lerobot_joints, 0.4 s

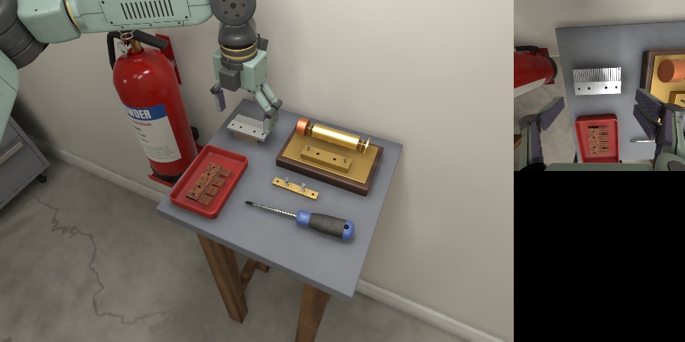R joints -13 104 87 97 76 91 -59, 640 -313 69, 0 1 -100, -44 -90 0, 108. Torso joints 616. Base. Camera 116 -397 547, 62 8 -78, 7 -100 -5
{"j1.pos": -12.5, "j2.pos": 103.6, "j3.pos": 87.3, "j4.pos": 97.1, "j5.pos": 76.1, "j6.pos": 91.2, "j7.pos": -59.1, "grip.pos": 90, "t1.pos": 615.8, "forward.pos": 0.0, "left.pos": 0.0, "turn_left.pos": 0.0}

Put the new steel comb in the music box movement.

{"j1.pos": -12.5, "j2.pos": 103.4, "j3.pos": 87.7, "j4.pos": 96.8, "j5.pos": 76.6, "j6.pos": 90.8, "j7.pos": -59.6, "grip.pos": 90, "t1.pos": 615.7, "forward.pos": 0.0, "left.pos": 0.0, "turn_left.pos": 0.0}
